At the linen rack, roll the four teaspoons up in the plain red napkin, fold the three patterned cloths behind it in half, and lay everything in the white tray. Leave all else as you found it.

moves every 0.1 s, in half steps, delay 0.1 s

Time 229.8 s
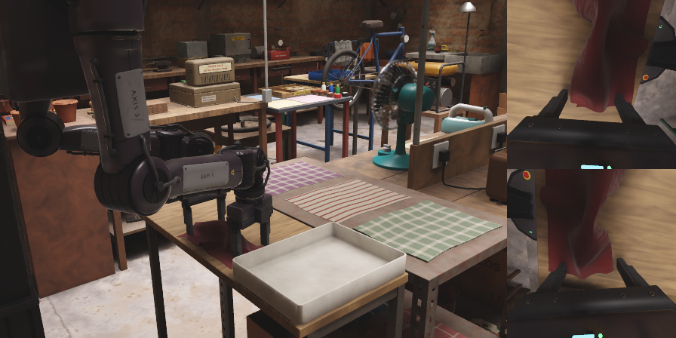C518 R492628497500600500563500578090e449556419 L462628532500600500419500441084e376555510

R498498496500502500483 L499500498500500500482
hold
R496498497500502500492 L499498498500500500492
L497498499
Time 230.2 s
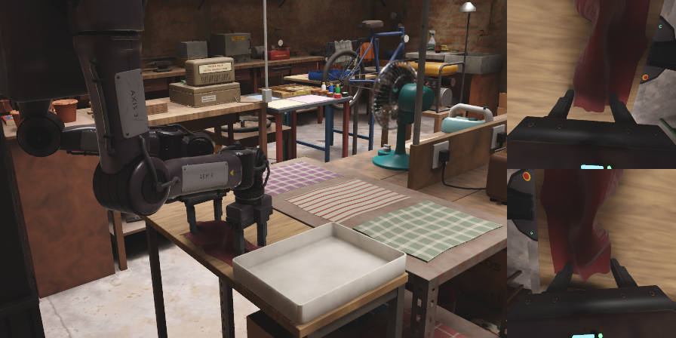C518 R492628497500600500564500577067e449556419 L462628532500600500419500441064e376556510

R498500496500502500493 L497498499500500500493
R498500496
R498498496500502500492 L496500497500500500493
R496498497500504500500
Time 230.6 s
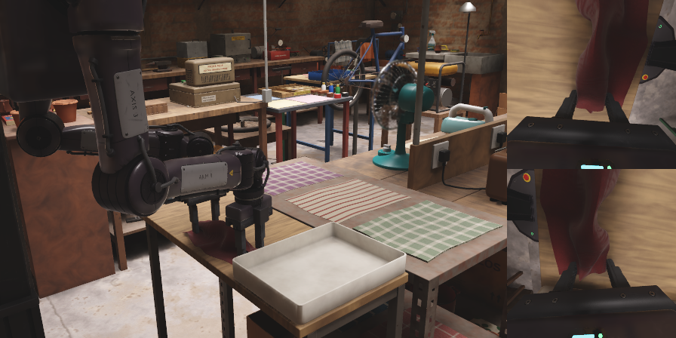C518 R492628496500600500565500576052e449556419 L462628532500600500419500441049e376555510

R496500497500502500493 L497500499500500500493
R496500497500502500500
L499498498
hold
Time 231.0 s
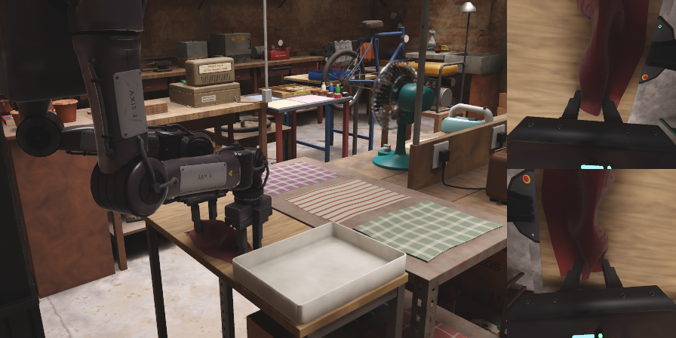C518 R492628496500600500567500575038e448556419 L461628532500600500419500441035e375555510

hold
hold
R499498498500500500495 L497500499502500499496
R499498498500502500490 L497500499502500499490
L499498498500500500490
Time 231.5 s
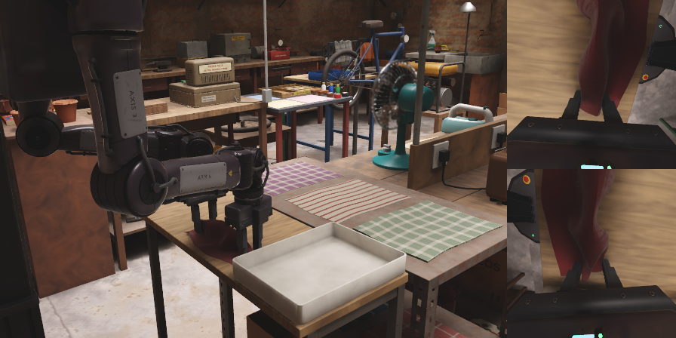C518 R492627496500600500567500574038e448556419 L461628532500600500419500441035e375555510

R497500499500502500490 L499498498500500500490
R497500499500502500496
R497500499500502500493 L497500499500500500490
hold
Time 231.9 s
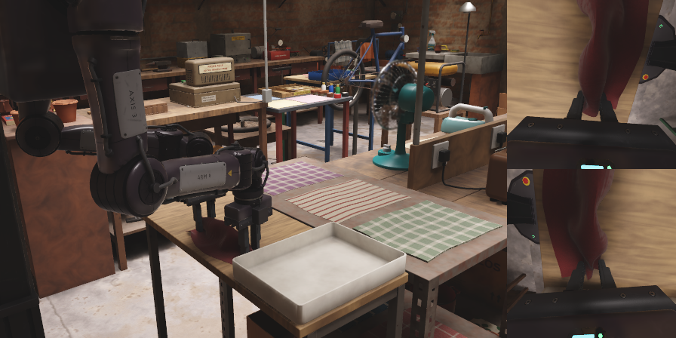C518 R492627496500600500568500573019e448556419 L462628532500600500419500441025e375555511

R496500497500502500495 L499500498500500500490
L499500498500500500490
R499500498500502500495
L500498500500500500491
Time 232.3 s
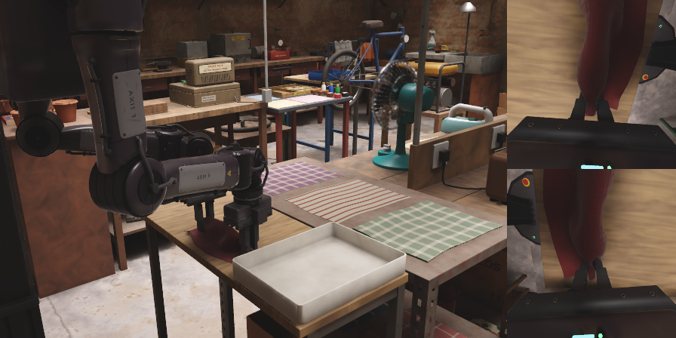C518 R491627496500600500569500572011e448556418 L462628532500600500419500441016e375555511

R499500498499502498496
hold
R499500498500502500500 L497500499500500500492
L497500499500500500493
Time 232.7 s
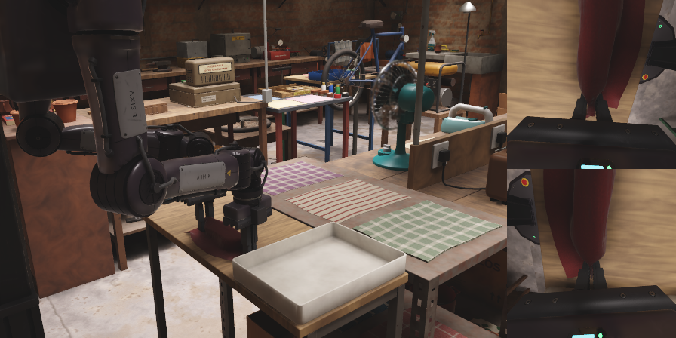C518 R491627496500600499570500571006e448556418 L462628532500600500419500441012e375555511

hold
hold
hold
hold
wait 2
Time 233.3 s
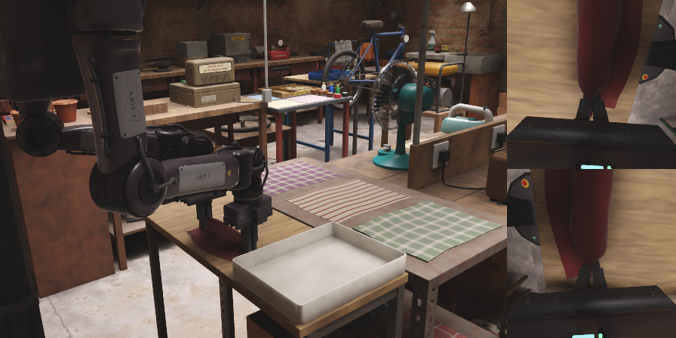C518 R491627496500600500570500571006e448556418 L462628532500600500419500441005e375555510

R497496499500504500500 L500496500
R496492497500508500500 L500492500
R499490498500508500500 L501488502
R499488498500508500500 L501488502
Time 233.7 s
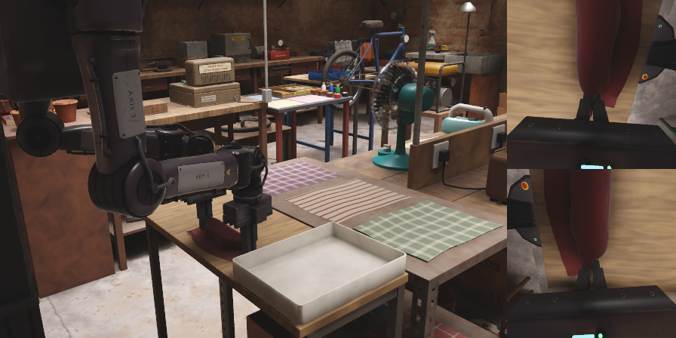C518 R491626495500600499573501568005e448556418 L462627532500600500419500441005e375556510

R499486498502508499495 L503488501
R499486498500506500500 L503486501
R502486499500504500500 L504484503
R504484503500504500500 L505486504
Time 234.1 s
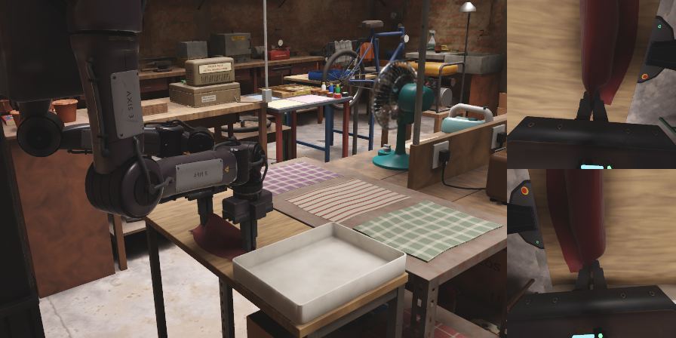C518 R491624495500600499576500564005e447556418 L462624533500600500419500441004e376556510

R505484504500504500500 L507486505
R507484505500504500500 L508484507
R510484506500504500500 L511484508
R511484508500504500500 L514484508
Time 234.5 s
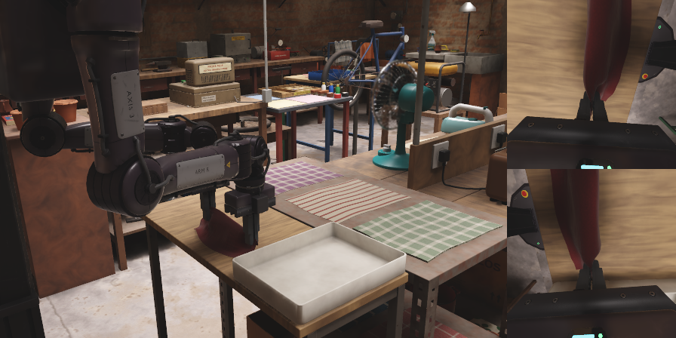C518 R493620496500600500578500562003e447556419 L464621534500600500419500441004e377556510

R513484511 L516482512
R516482512500502500500 L517482514
R519480514502504499500 L519482514
R519482514 L522480515
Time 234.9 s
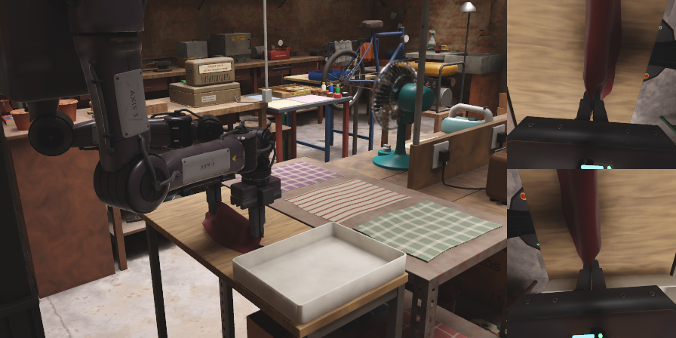C518 R497617499500600500580500560003e448556422 L468618537500600500419500441004e381556511

R522480515499502498500 L522480515
R523480517 L523480517
R524480519 L524480519
R523480517 L523480517
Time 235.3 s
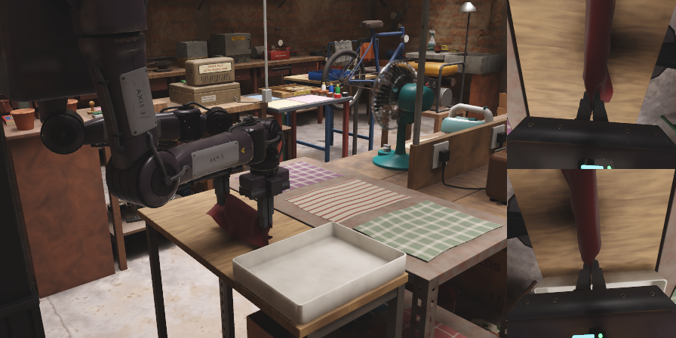C518 R502613503500600499581500559003e451555427 L474613541500600500419500441004e387555513

R515486510 L515486510
hold
hold
hold
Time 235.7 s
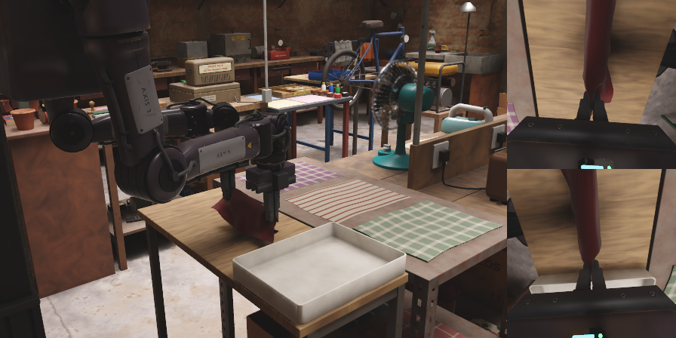C518 R505611505500600499581500559003e454555430 L477611543500600500419500441004e391555514

hold
hold
R511500508509502488500 L508498507509500488500
R519498514517502477500 L519498514517500477500
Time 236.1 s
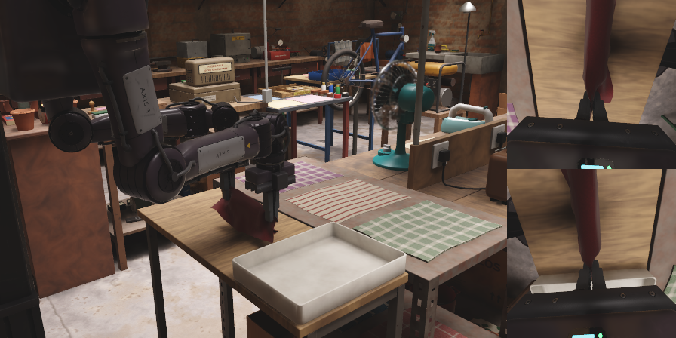C518 R505611505502600500581498559003e454555430 L477611543501600501419502441004e391555514

R518498513520500473500 L518498513520500473500
R517498511520500473500 L516498512520500473500
R515498510519500476500 L516500512518500474500
R515500510519500476500e523494460 L515500510516500475500e468496529
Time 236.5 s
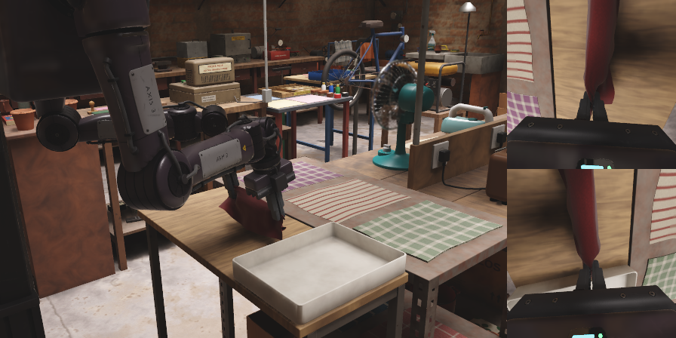C518 R510611508521597514578474557003e458555420 L481611547521597516422526443004e382555520

R513500511517498477500e525492463 L512500509514500476500
R511500508515498478500 L508500507515500478500
R510498506514500481500 L508498507514500481500
R507498505515500482500 L508498507513500482500
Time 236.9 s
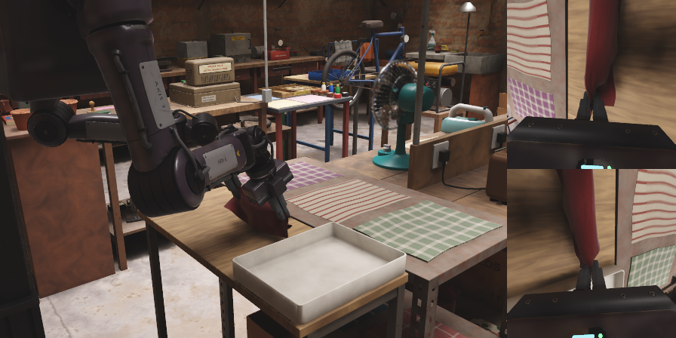C518 R513611511537589526572455553003e464553411 L484612549537589527428545447004e375553528

R505500504514500483500 L506500503513500482500
R504500503511500483500 L504500503512500484500
R504500503510500485500 L504500503510500485500
R504500503509500488500 L504500503508500486500
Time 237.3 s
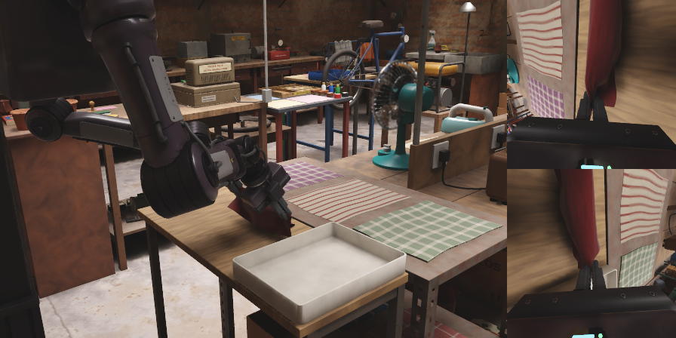C518 R514611512548581534565441548003e469551406 L486612550547581535435559452004e372551534

R503502501508500489500 L501502502508500489500
R500500500508500489500 L500500500507500492500
R500500500507500492500 L500500500507500492500
R499502498503500494500 L497502499505500493500
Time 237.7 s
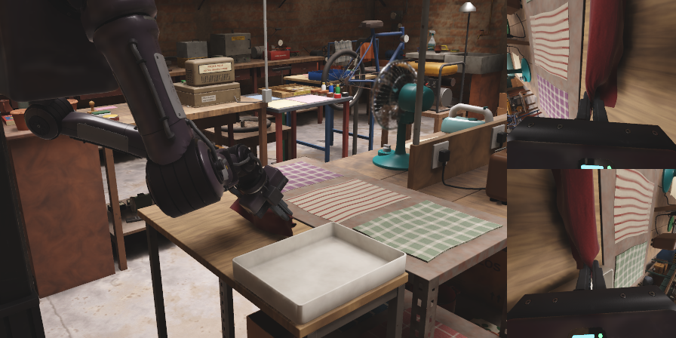C518 R515612512554575539560434544003e472550405 L487612550554575539440566456004e371551535

R496506497503500494500 L496506497504500495500
R494508497 L494508497503500496500
R489512492503500496500 L492512493503500496500
R488516491 L486516492
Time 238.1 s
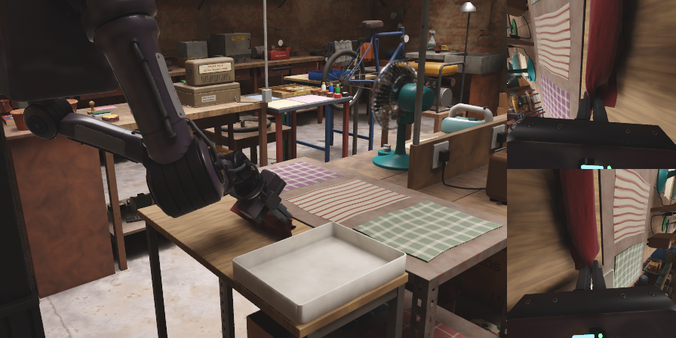C518 R514614512556572541558431543003e472550405 L486614550556572541442570458004e370551536

R487516489 L484516488
R483514489502500499500 L484516488501500497500
R482514487 L484514488
R482512487 L481512486
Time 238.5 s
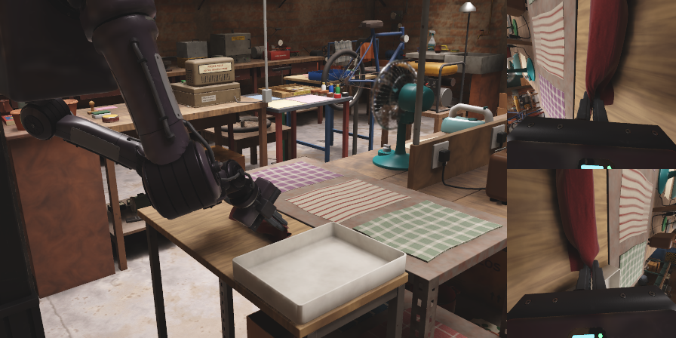C518 R511618510557571541557430542003e470550404 L483618548557571542443571458004e369551535

R480512484 L480510484
R477510483 L477510483
R477508483 L476510481
R475508484 L476508481
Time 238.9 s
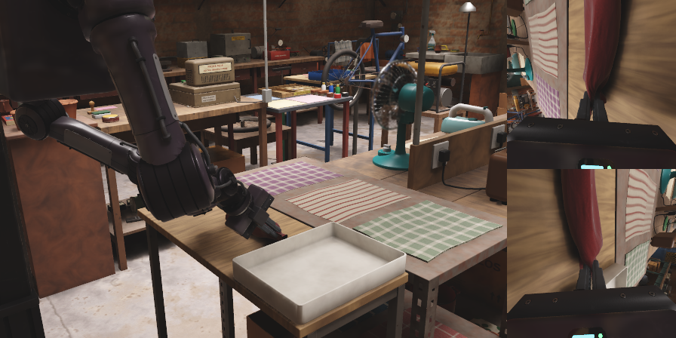C518 R507620506557571541557430542003e469550402 L479621545557571542443571458004e366551534

R475508484 L477508483
R477508483 L478508485
R480508484 L479508487
R481506486 L482506487
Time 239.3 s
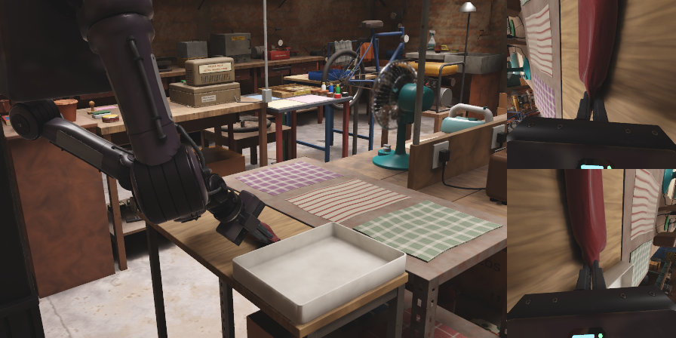C518 R502622503557571541557430542003e467550400 L474623541557571541443571458004e363550532

R482506487 L482506487
R483506489 L482506487
R484506488 L482506487
R484506488 L484506488
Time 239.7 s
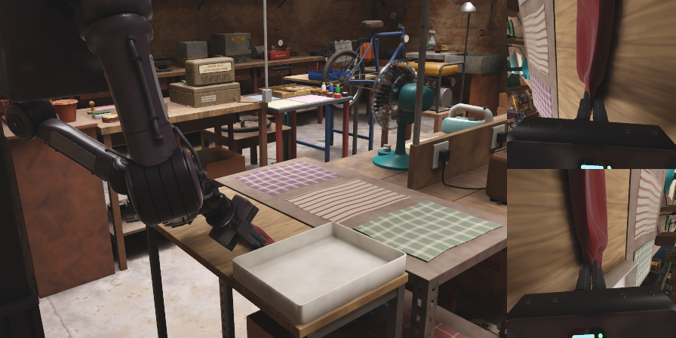C518 R498624500557571541557430542003e466550398 L470624538558570542443571458004e361550532

R484506488 L484506488
R485504490 L485504490
R492502493
L496500497
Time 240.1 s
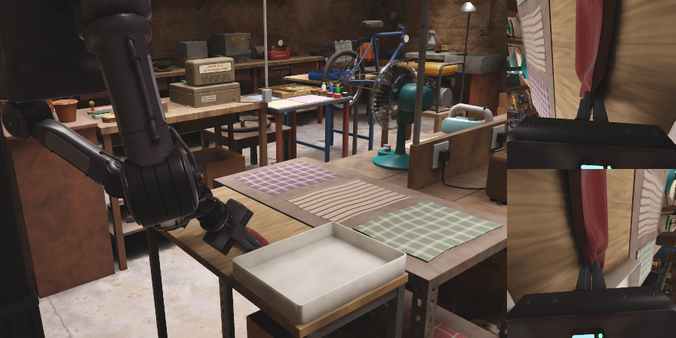C518 R495625498557571542557429542003e464550397 L467625536558570542443571458005e359550531

hold
hold
hold
hold
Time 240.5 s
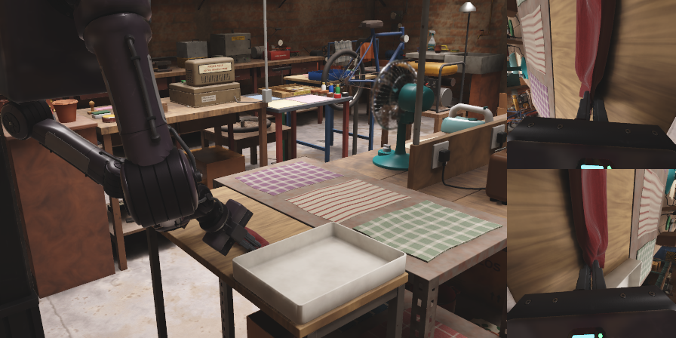C518 R495625498557571541557429542003e464550397 L467626536558570542443571458005e359550531

Le507500512
R497500499 L499500498e517494534
Le526488552
Le530486554
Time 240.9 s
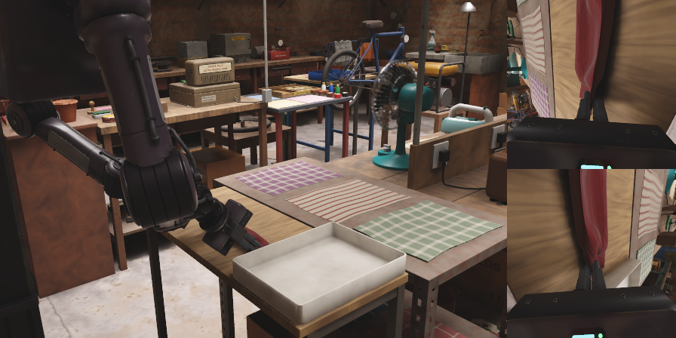C518 R495625498557571541557429542003e464550397 L467626536558570542443571458005e361549534

Le532484551
Le536482549
L499498498e537482546
Le538480543
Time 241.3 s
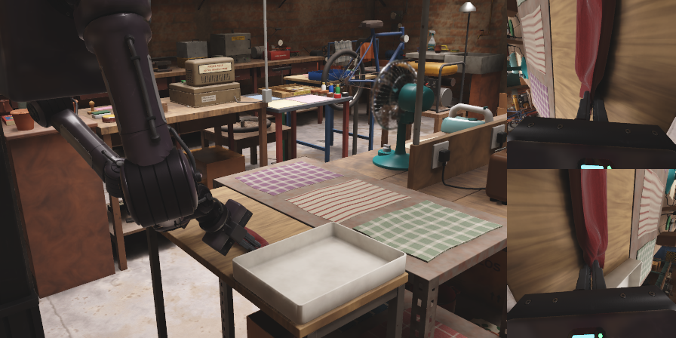C518 R495625498557571541557429542003e464550397 L467626536558570542444571458005e368546546

Le538478541
Le540478535
Re515498503 Le534480529
Re539492508 L497500499
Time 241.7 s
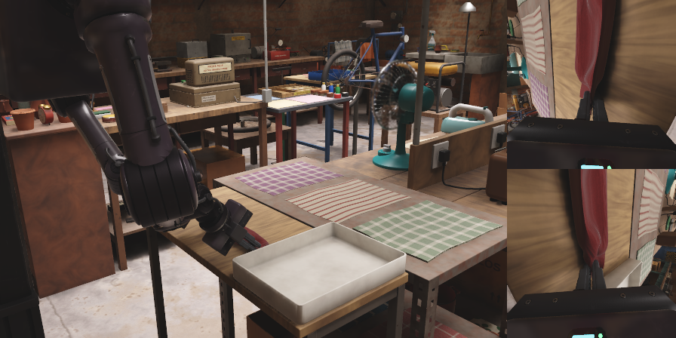C518 R495625498557571541557429542003e464550397 L467625536558570542444571458004e376541555

Re555486513
Re560484517
Re557482521
Re554480523
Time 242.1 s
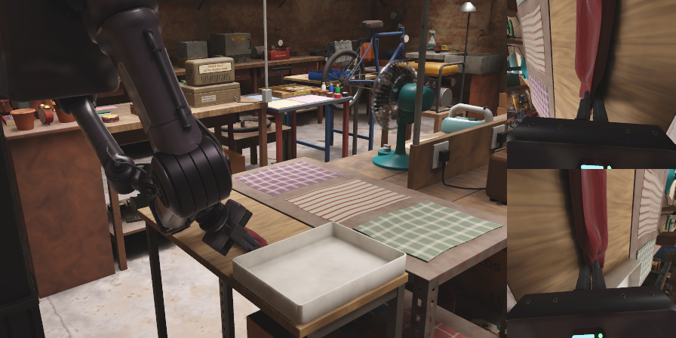C518 R495625498557571541557429542003e475547400 L467626536558570542444571458005e378540556

Re550480525
Re548478526
Re547476527
Re544476530
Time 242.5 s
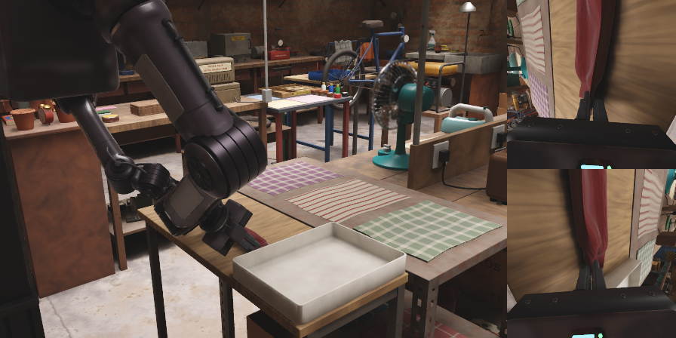C518 R495625498557571542557429542003e486542405 L467626536557570542443571458005e378540556

R497500499497500504500e536478519 L499500498497500506500
R498500501491500512500e518484492 L499498498490500515500
R500498500484500520500 L500498500486500519500
R499498498483500523500 L500498500485500522500
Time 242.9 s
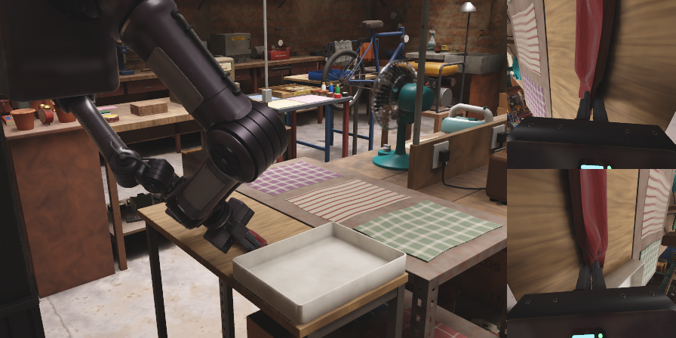C518 R495625498553576538561435545003e493538408 L467625536552576538439565455005e377539557

R498498501485500522500 L499498498485502522500
R498500501485500522500 L499498498484502520500
R499500498485500522500 L499500498485500522500
R499500498485498522500 L499500498485500522500
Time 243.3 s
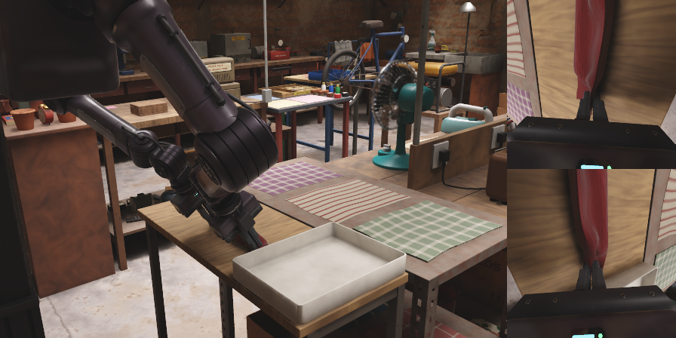C518 R496625499540587528571451551003e490539402 L468625536539587528429548448005e372539557

R499500498485498522500 L499500498485500522500
R499500498485500522500 L497500499485502522500
R499500498484500520500 L500498500485502522500
R499500498484500520500 L498500501485500522500
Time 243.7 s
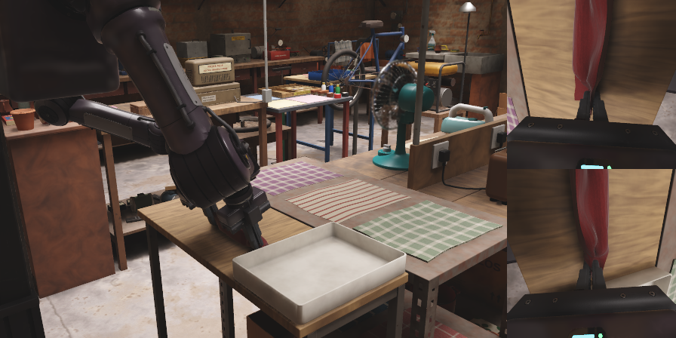C518 R496624499525595518577470556003e481545403 L468625537524595518423530444005e372545548

R499500498482500521500 L497500499485500522500
R499500498484500520500 L499500498486500519500
R499500498484500520500 L500500500486500519500
R499500498484500520500 L500498500487500521500
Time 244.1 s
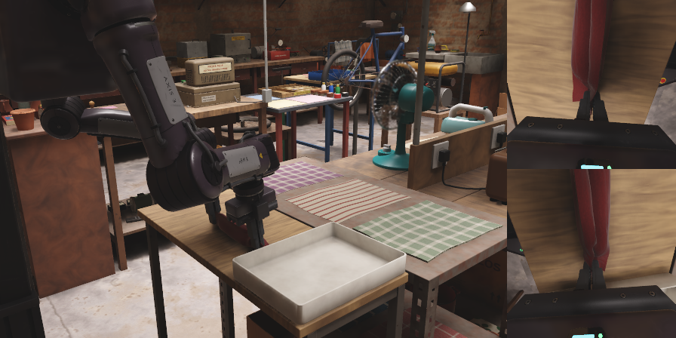C518 R496624499509599506581489558003e470551413 L468625537509599506420511441005e379551536

R500500500484500520500 L499498498487502521500
R500500500486500519500e492496577 L500498500487502521500
R500498500486498519500 L500498500487500521500
R500498500486498519500 L499500498486500519500
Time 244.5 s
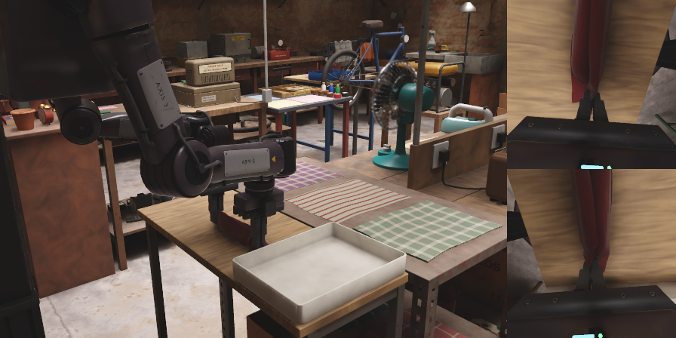C518 R496624499494600495581508558003e465553429 L468625537494600495420492441005e393553527

R500498500486500519500e518478570 L497498499486500519500
R500498500486500519500 L497498499487500521500
R500498500486500519500 L499498498487500521500
R500498500485500518500 L500498500488500520500
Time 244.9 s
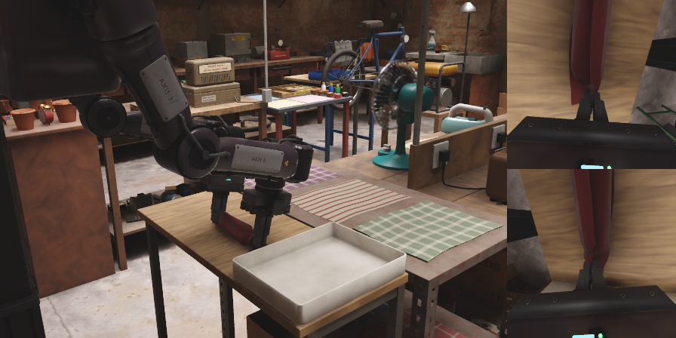C518 R497624499478596485578527557003e467549443 L468625537479596484422473443005e407549523

R499496498485500518500 L497498499487500518500
R499496498486500519500 L497498499487500518500
R497496499487500518500 L497498499487500518500
R499498498487500518500e556452531 L497498499487500518500
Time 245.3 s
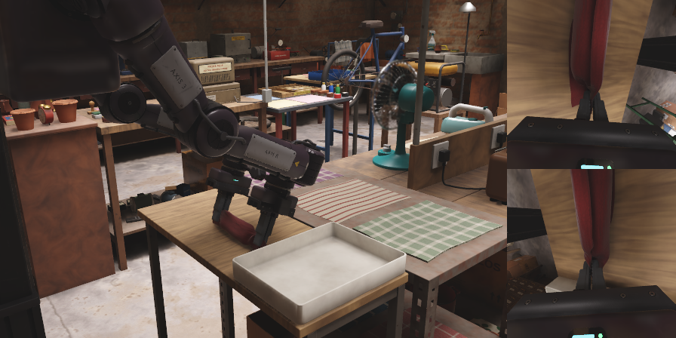C518 R497624499465590474573544553003e475542453 L469624537465590474427456447005e418543527

R498498496488500516500 L496498497490500515500
L495498498495500507500
L495498498
hold
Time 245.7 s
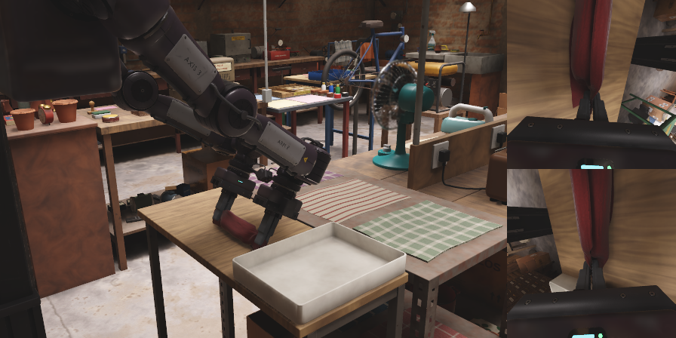C518 R497624500457585468568553550003e483535458 L469624537457585468432447450005e424537533

hold
hold
hold
R496498497500500500510 L496498497502500499503
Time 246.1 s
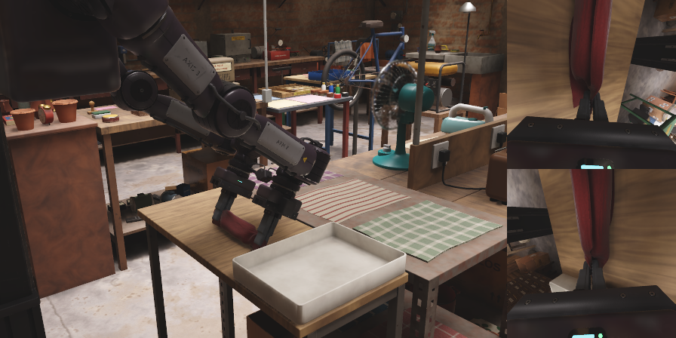C518 R497624499457585469568553550003e482535457 L469624537457585468431447450005e424537533

R496498497501500497509 L496498497502500499507
R496496497503500496500 L496498497503500496500
R496496497504500495515 L495498498503500494513
R498496496503500494500 L496496497505500493500
